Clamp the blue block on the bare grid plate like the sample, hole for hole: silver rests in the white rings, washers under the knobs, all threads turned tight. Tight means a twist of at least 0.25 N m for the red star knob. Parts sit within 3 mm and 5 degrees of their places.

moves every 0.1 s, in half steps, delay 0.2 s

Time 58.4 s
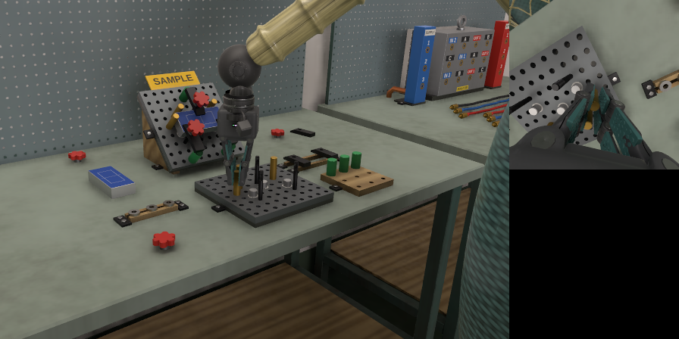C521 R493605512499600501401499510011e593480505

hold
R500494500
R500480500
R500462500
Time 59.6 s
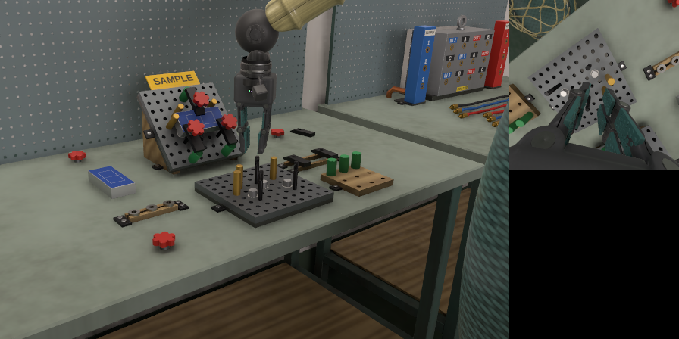C521 R503588519499600501402499519024e607470506

R585508560499522498500e555482518
R587510559500522500500e556486520
R588512560502522499500e554486517
R585512560501520497500
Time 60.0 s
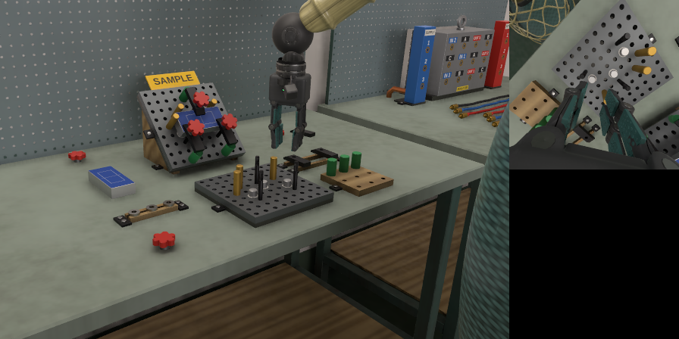C521 R520590531500600501406499533033e620465510

R582516557499520498500
R572522550500520500500
R554528539502516499500e518502511
R533530522501512497500
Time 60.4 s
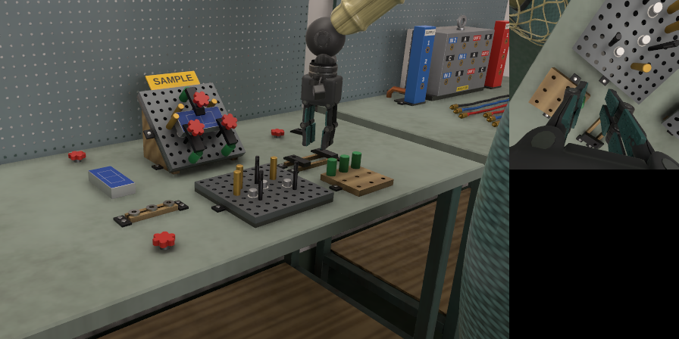C521 R541593546500600500413500550033e632463514

R513528509501508497500
R504520503502504499500
R499514498500502500500
R499508498
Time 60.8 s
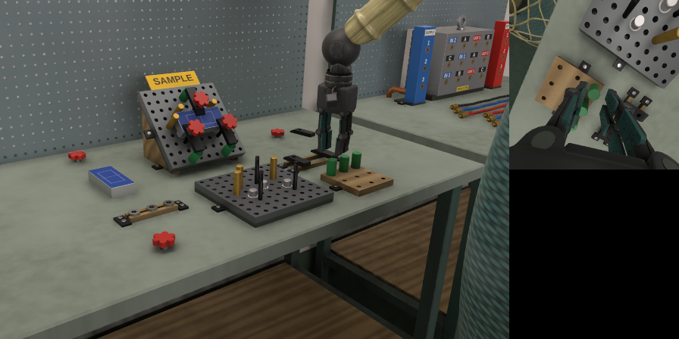C521 R549599551500600501418500558033e633463516

hold
hold
hold
hold
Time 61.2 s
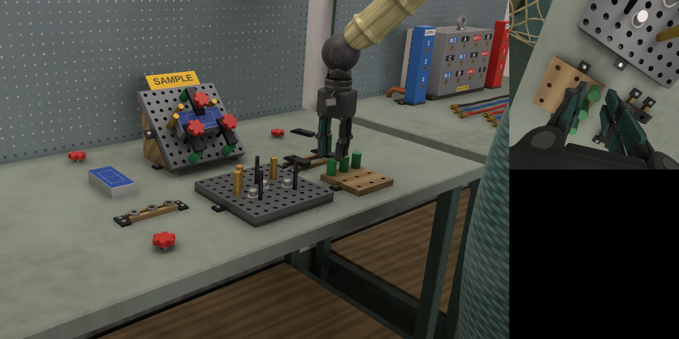C521 R549602552500600501419500559033e632464516

hold
R500510500
R500522500
R500528500
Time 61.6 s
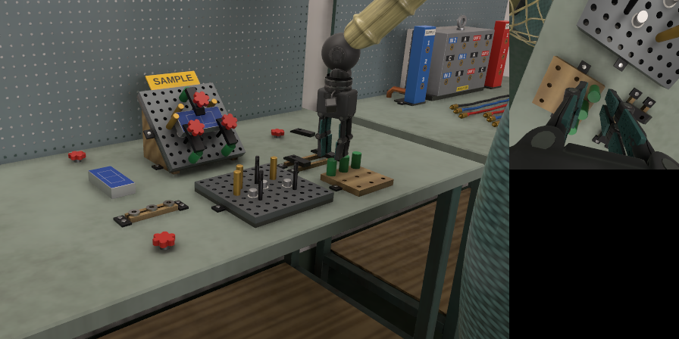C521 R549602552500600501419500559033e632464516

R500526500503500501500
R500520500
R500514500500500500500
R500508500
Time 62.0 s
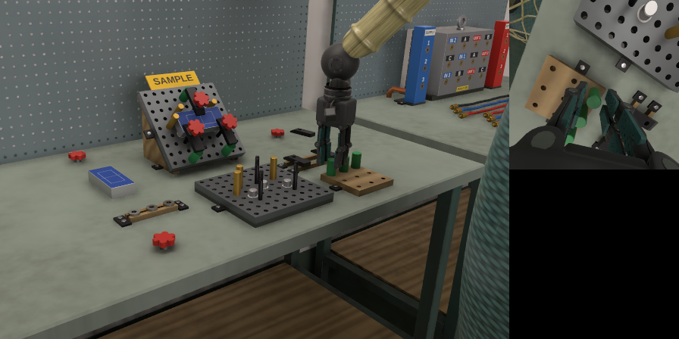C521 R549607552500600501419499559033e629466517

R500506500
hold
hold
R500500500500500500467
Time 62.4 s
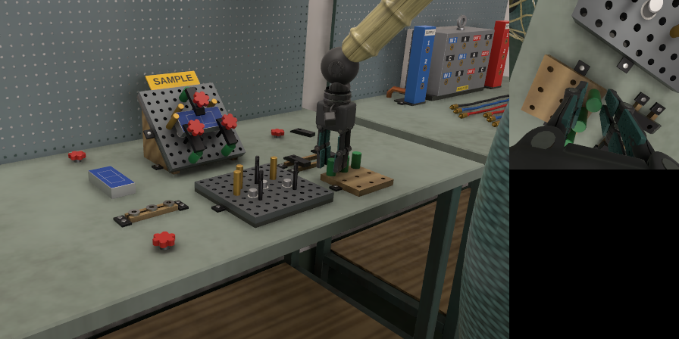C521 R549609552500600501419499559033e628467518

hold
hold
hold
hold
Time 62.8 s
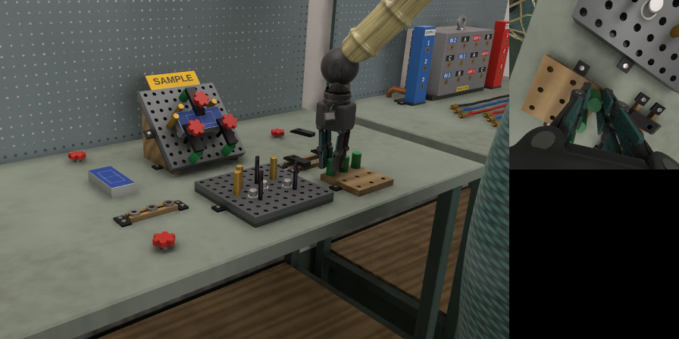C521 R549609552500600501419499559021e628467518

hold
R500484500e513494499
R499466498e522488494
R492444497e525482486
R477430493e517480479
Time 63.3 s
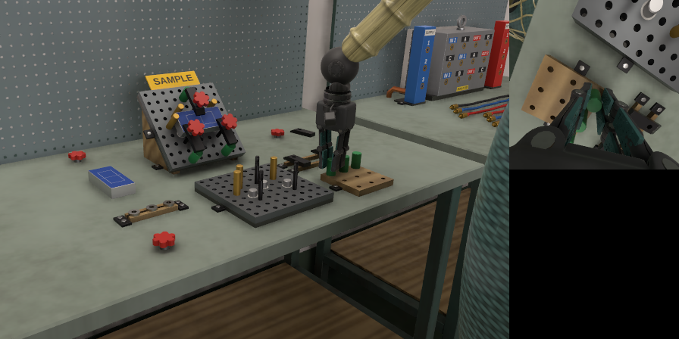C521 R549609552500600501419499559020e628466517

R445436486e490490478
R417454479e458504480
R400468476e441512481
R399476477e436518486
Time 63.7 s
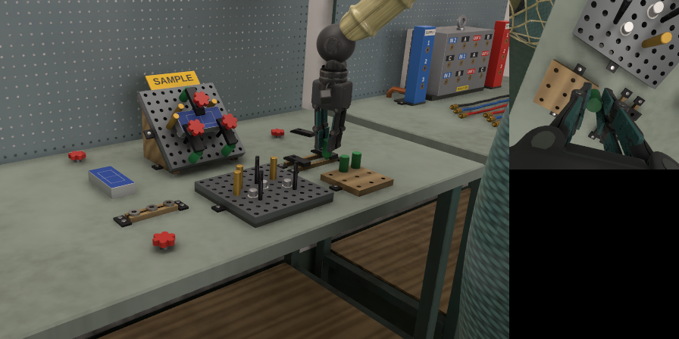C521 R543595550500600501419499559020e631463514

R398482475e434524487
R398486475e431526486
R398490475e430530487
R400498476e430536487
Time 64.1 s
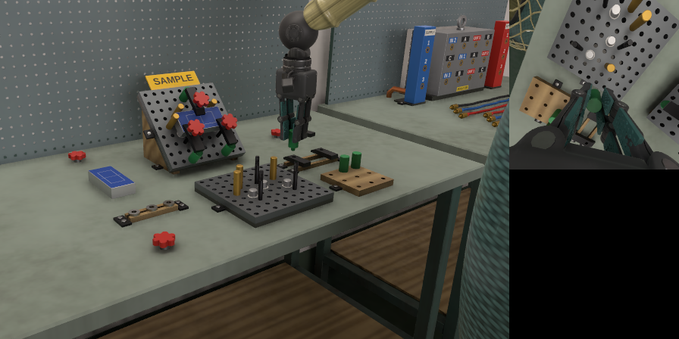C521 R524590545501600501419500559020e617467510

R413520479e432542492
R432542483501502502500e439542498
R463556491e458534504
R490558498e475526507
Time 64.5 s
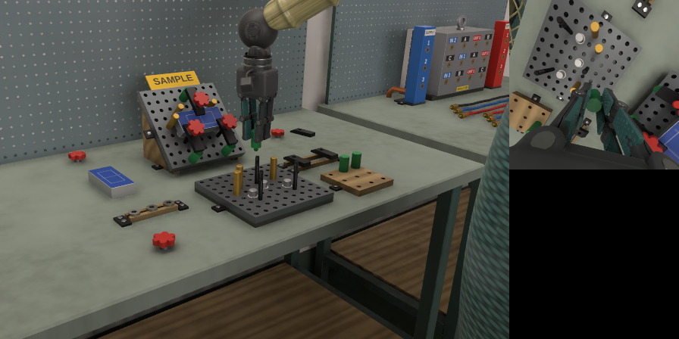C521 R502589540501600501419500558020e601475507

R503542501e488516508
R503528501e492510506
R502514499e495504503
R502508499e498502501
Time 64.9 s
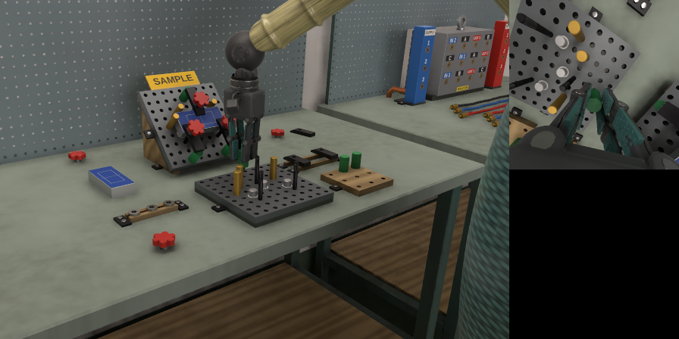C521 R495602538500600501419499559020e594481509

hold
hold
hold
hold
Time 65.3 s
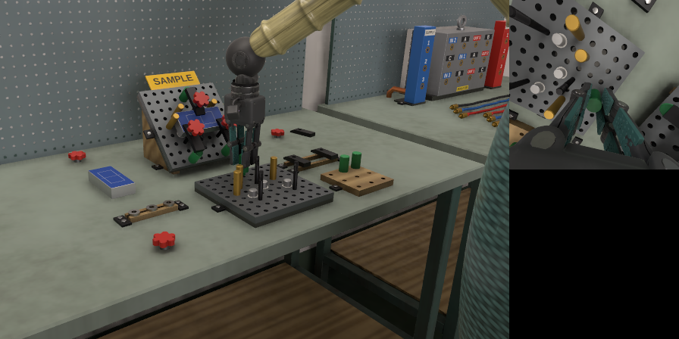C521 R495604538500600501419499559020e593482509

hold
R500500500
R500502500
R500502500
R499502498
R499504498
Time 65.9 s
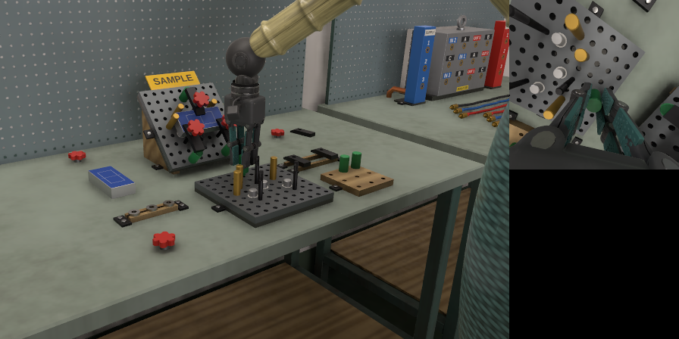C521 R495604538500600501419499559020e593482509

R500506500
R500508500
R500508500
R500508500
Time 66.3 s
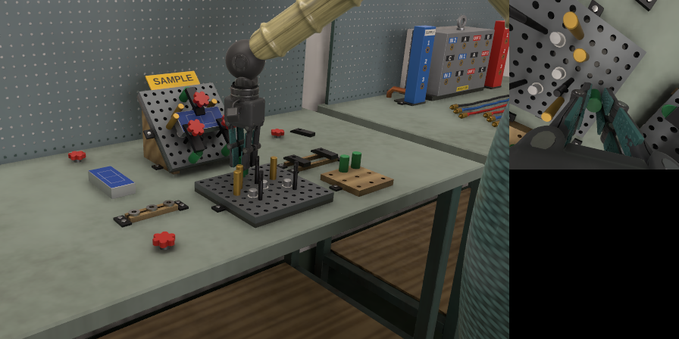C521 R495606538500600501419499559020e593482509

R500508500
R500506500
hold
hold
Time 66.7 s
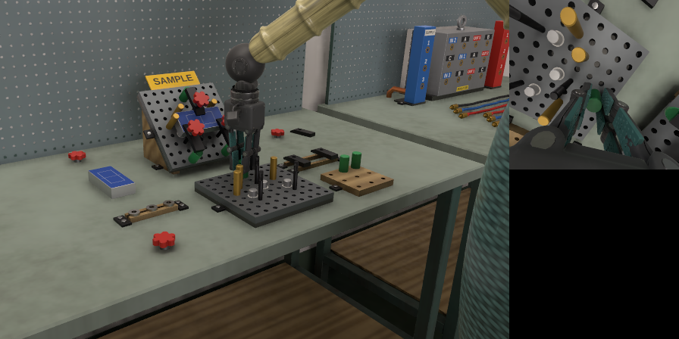C521 R495607538500600501419499559020e592483509

R500502500500498500513
hold
R500502500500500500500
hold
R499490498
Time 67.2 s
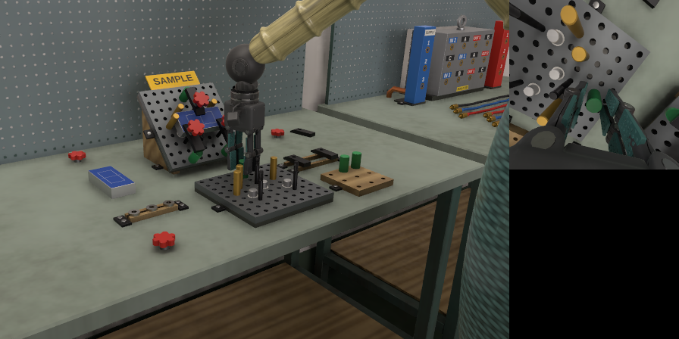C521 R495608538500600501419499558033e592484510

R499478498
R500458500
R500436500e524476495
R511426504
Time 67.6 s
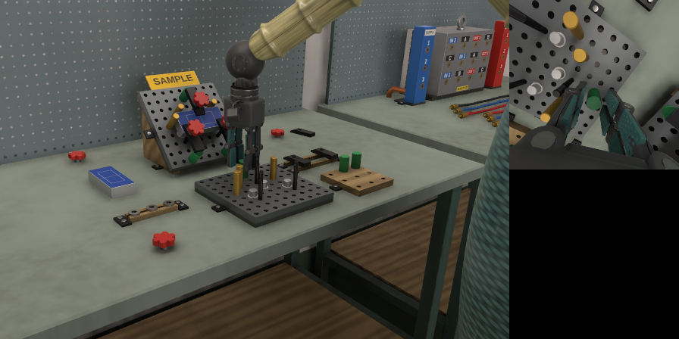C521 R495606538500600501419499559033e593483509

R529428511
R553450519
R578476530e565466516
R591498535e568470523
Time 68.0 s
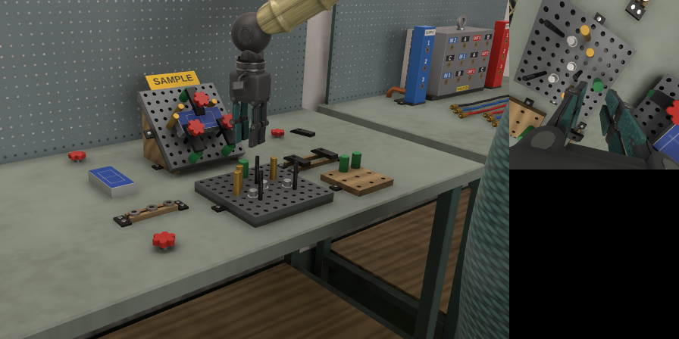C521 R499590540500600501419499559033e599476508

R595506537e568474523
R594506536e567476520
R594508536e566480518
R595510537e566482518
